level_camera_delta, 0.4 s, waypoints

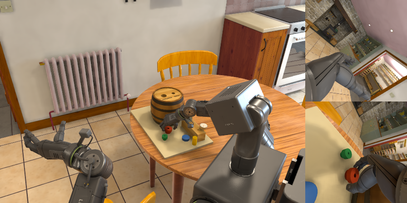R 92 906 1175, -3 92 40, -100 1 -8, 46, tips 13 10 105, 20 69 105, 5 67 105, -9 34 56, -18 33 50. L -301 475 614, -43 -11 90, 90 -4 43, 81, tips 13 10 103, 18 -89 104, 3 -89 105, -11 -90 102, -24 -88 86. Base. Camera 949, 0 53 85, 100 0 0

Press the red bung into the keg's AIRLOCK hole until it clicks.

R500501500500500500496t500506500i500502500m500502500r500500500l500500500 L500500500500500500500 B500500500
